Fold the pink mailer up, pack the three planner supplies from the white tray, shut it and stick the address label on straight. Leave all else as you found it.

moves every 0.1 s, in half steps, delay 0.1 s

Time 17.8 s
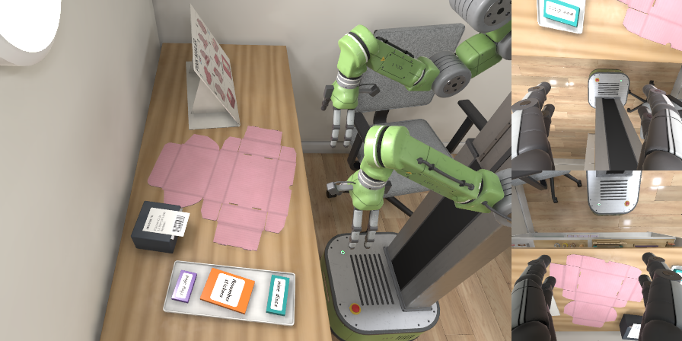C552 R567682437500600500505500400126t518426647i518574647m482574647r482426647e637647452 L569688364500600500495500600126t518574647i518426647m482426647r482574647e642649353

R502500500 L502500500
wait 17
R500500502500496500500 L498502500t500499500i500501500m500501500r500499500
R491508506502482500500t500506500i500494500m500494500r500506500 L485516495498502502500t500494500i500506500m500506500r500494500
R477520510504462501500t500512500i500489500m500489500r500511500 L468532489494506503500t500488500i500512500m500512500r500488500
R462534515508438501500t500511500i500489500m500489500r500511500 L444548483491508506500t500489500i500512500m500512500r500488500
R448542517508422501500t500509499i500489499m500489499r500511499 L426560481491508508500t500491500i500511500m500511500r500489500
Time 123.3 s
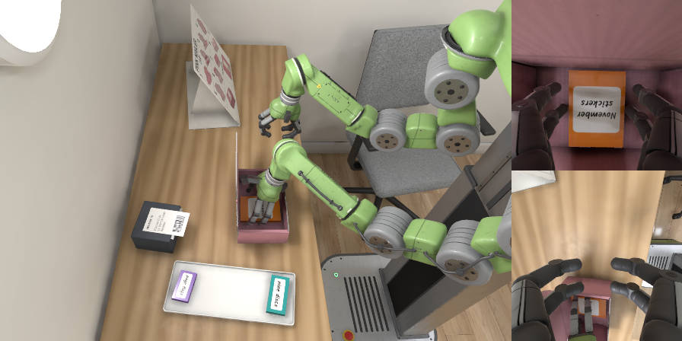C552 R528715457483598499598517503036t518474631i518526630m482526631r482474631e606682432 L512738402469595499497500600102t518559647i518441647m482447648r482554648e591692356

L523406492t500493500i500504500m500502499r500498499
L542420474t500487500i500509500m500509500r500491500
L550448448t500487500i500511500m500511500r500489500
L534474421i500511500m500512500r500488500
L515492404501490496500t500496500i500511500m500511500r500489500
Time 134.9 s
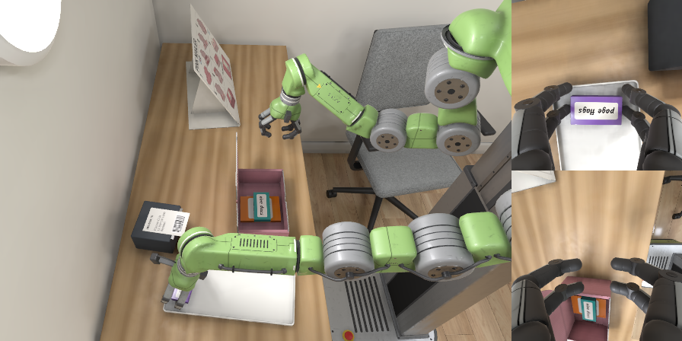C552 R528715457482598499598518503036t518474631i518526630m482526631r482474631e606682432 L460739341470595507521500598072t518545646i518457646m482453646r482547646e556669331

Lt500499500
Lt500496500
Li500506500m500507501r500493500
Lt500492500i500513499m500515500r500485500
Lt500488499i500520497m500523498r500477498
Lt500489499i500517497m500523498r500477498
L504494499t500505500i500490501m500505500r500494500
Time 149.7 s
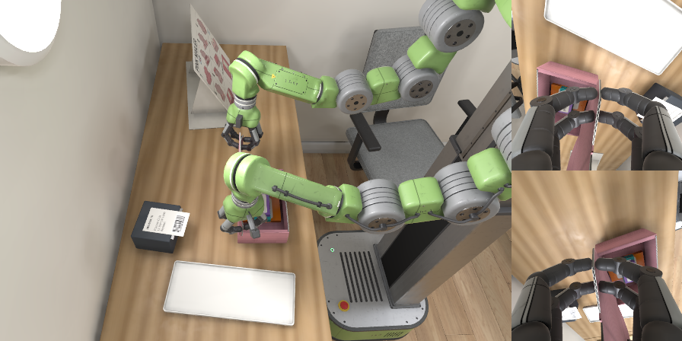C552 R501706435495599488592500462002t518488631i518506630m482509631r482493631e579665450 L502706368495599513407500463002t518511632i518494631m482491632r482508631e579668358

R519500493499544506500t500507496i500493495 L516500507501458504500t500495495i500506495m500509493r500491494
R521500492498544511500i500495497 L518500507501458506500t500493495i500508495m500511493r500490494
R525502491496544511500 L522500508501458508500
R525502490496542513500 L522500510502458510500i500506497
R523504490496542513500 L522502510502458512500
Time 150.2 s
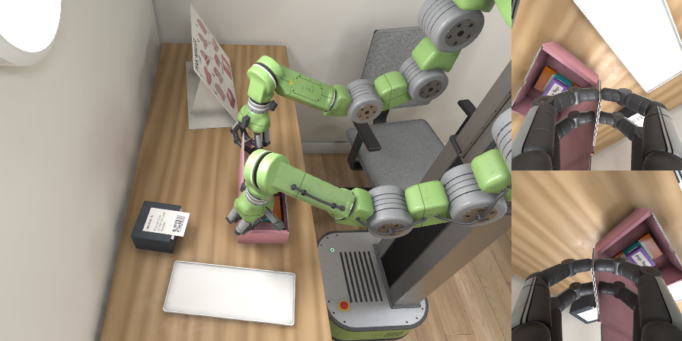C552 R505706433483598490572505431000t518489630i518504628m482508630r482493630e587671450 L506707370486598511426497433000t518511630i518495628m482492631r482507630e585674359

R522506488494544513500 L520502511502458512500t500495497
R520506488492544514500 L518504511504460511500
R520506488492542514500 L518504511504460513500
R520508488491540516500 L519504513506460513500
R520510488489540518500 L519506513507460515500
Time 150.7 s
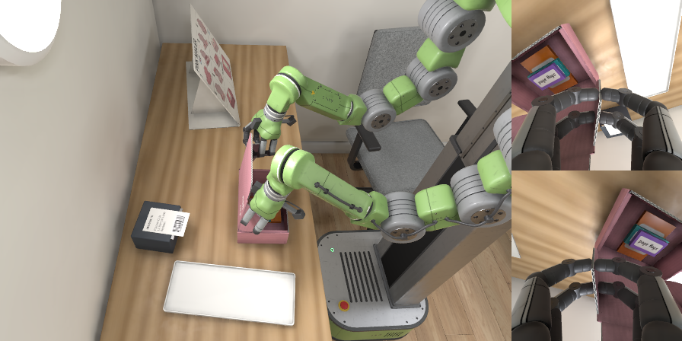C552 R510708431468594494539508408000t518489630i518505628m482507630r482492630e598679449 L510708372471596506457493410000t518511630i518495628m482492631r482507630e596682360

R522512488487538521500 L519506513507460517500
R522516488488536523500 L519508513509462519500
R523520490486534527500 L519510513510464521500
R525524490487532529500 L520514511510466525500
R525530491488526535500 L522516510511468527500
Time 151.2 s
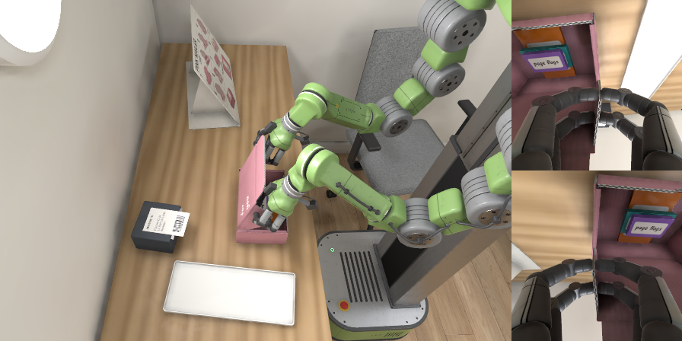C552 R515710428447585498504501400000t518490629i518505628m482507630r482492630e613687451 L515710376454589500492496400000t518511630i518495629m482492630r482507630e609689360

R525534493489518539500 L522518510511472528500
R526540495489512543500 L522522508512478534500
R524544498492508544500t500503499r500510494 L521524506511482539500
R522546498492506546500 L523528504507486539500i500507495
R518544499494504544500 L520532500505492542500
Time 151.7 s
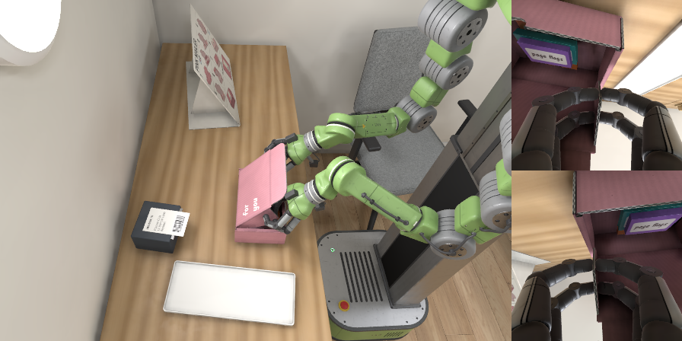C552 R520718427418557501491489401000t518490629i518505628m482507630r482492630e639691463 L520716378427568496513508401000t518511630i518495629m482492630r482507630e635694354

R512534498497500527500 L518534499506494544500
L516532501505494540500
L509520505504498524500
L503510504
R500502500i500493496
